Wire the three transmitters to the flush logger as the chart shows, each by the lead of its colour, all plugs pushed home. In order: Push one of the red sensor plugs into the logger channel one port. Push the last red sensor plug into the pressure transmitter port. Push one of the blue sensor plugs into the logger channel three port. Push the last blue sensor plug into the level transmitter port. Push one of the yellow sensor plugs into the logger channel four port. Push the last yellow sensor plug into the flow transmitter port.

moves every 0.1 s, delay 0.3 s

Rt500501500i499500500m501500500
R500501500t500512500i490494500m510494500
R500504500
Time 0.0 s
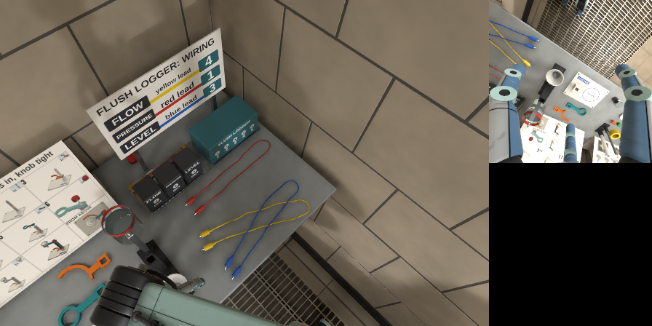C562 R459678262500600501431500428142t500418647i571541647m429541647e539595236

R500504500t500511499i491495499m509495499
Rt500507499i491495499m509495499
Rt500506500i490495500m510495500
Rt500505500i490494500m510494500
Rt500505500i489494500m511494500
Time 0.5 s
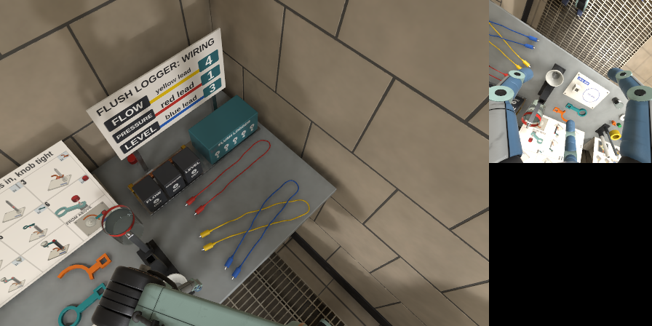C562 R459679262500600501431500428121t500431647i560534647m440534647e539595236

Rt500507500i490494500m510494500
Rt500508500i490494500m510494500
Rt500509500i490494500m510494500 B503502500
Rt500509500i490494500m510494500 B511508500
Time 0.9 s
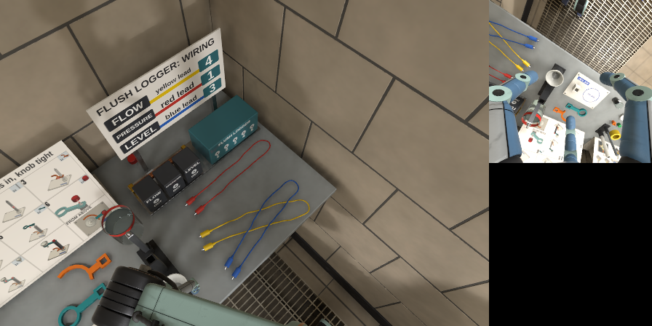C562 R459679262500600501431500428098t500438646i547527647m453527647e539595236

Rt500509500i490494500m510494500 B523516500
Rt500510500i490494500m510494500 B533523500
Rt500512500i489494500m510494500 B537526500
Rt500512500i489494500m511494500 B535525500
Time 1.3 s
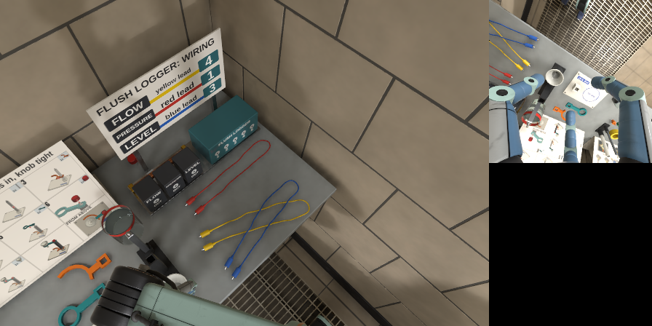C562 R456678263499600501431500428073t500449647i536521647m464521647e533595237

Rt500512500i490494500m510494500 B526518500
Rt500512500i495497500m505497500 B513509500
Rt500512500i496498500m504498500
Rt500501500i497498499m503498499
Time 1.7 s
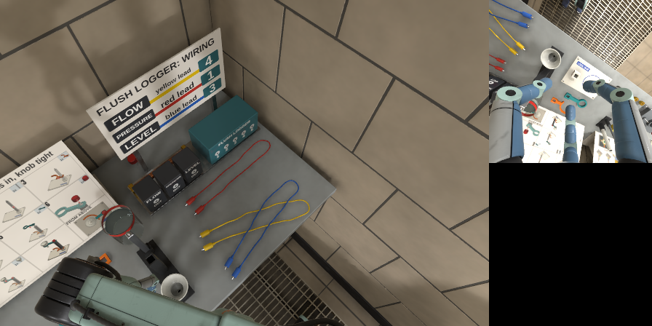C562 R435679266500600501431501428045t500463647i523514647m476514647e515595240

Rt500508497i487492494m513492494
Rt500503500i499499500m501499500
Rt500511497i490494495m510494495
Rt500498502i506504503m494504503
